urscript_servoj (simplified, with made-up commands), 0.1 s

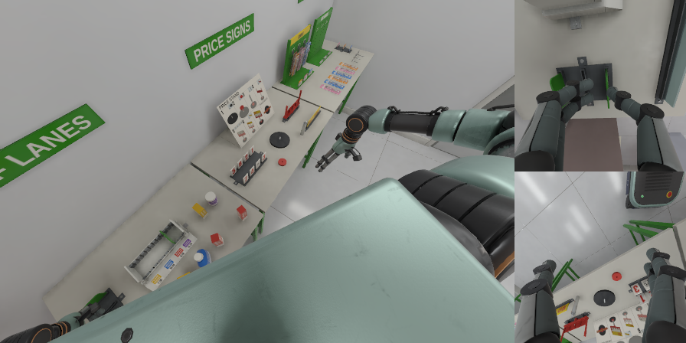R joints -31 88 105 79 -60 -73, 357 -507 291, 0 0 -100, 0 100 0, 126, tips 0 -75 146, 12 74 147, -12 74 147. L joints -44 61 93 56 -44 27, 220 536 122, 6 3 -100, -93 -37 -6, 19, tips 0 18 145, 12 -18 146, -12 -17 147. Torso joints 945. Base. Camera 113 -28 911, 47 -21 -86, -42 -91 0
right: servoj([-0.5479, 1.5277, 1.8251, 1.3807, -1.0543, -1.2788])
right: rq_move(0)
right: set_thumb([0.000, -0.075, 0.146])
right: set_index([0.012, 0.074, 0.147])
right: set_middle([-0.012, 0.074, 0.147])
left: servoj([-0.7705, 1.0617, 1.6230, 0.9712, -0.7709, 0.4738])
left: rq_move(217)
left: set_thumb([0.000, 0.018, 0.145])
left: set_index([0.012, -0.018, 0.146])
left: set_middle([-0.012, -0.017, 0.147])
set_torso([0.945])
set_base([0.000, 0.000, 0.0000])

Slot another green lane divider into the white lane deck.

left: servoj([-0.7852, 1.0366, 1.5252, 1.0273, -0.7039, 0.4802])
left: set_middle([-0.012, -0.017, 0.146])
set_base([0.000, 0.000, 0.0001])
